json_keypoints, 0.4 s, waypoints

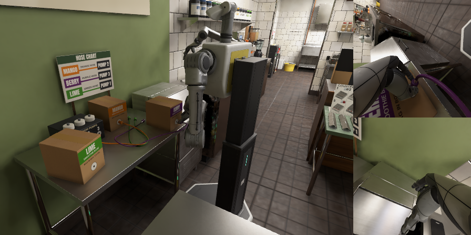R 569 -376 440, 0 0 -100, 100 0 0, 104, tips 9 -10 133, 25 112 135, 7 113 135, -11 113 131. L 335 19 55, 52 33 -79, -21 94 26, 5, tips 16 -36 134, 18 -66 136, 7 -49 68, -11 -47 60. Base. Camera -536 1101 709, 59 -70 -41, -76 -65 2
{"right": {"points": [568.9, -376.7, 560.0, 506.9, -376.5, 440.1, 630.6, -376.5, 440.0], "thumb": [8.8, -10.0, 133.1], "index": [24.9, 112.3, 134.9], "middle": [6.5, 112.7, 135.3], "ring": [-11.4, 113.1, 131.3]}, "left": {"points": [273.5, -21.2, 150.1, 332.8, 30.6, 58.6, 338.1, 6.7, 52.1], "thumb": [16.1, -35.6, 133.7], "index": [18.1, -65.8, 135.7], "middle": [6.9, -48.5, 67.8], "ring": [-10.8, -46.9, 60.4]}, "base": [0.0, 0.0, 0.000]}

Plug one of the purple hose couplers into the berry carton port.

{"right": {"points": [570.1, -376.7, 559.5, 508.0, -376.4, 439.6, 631.7, -376.4, 439.4]}, "left": {"points": [275.4, -20.2, 148.8, 335.6, 29.1, 57.0, 339.9, 10.3, 51.9], "thumb": [24.1, -64.4, 121.9], "index": [22.0, -36.7, 122.6], "middle": [6.9, -47.8, 68.1], "ring": [-10.8, -47.0, 60.4]}, "base": [0.2, 0.0, 0.000]}
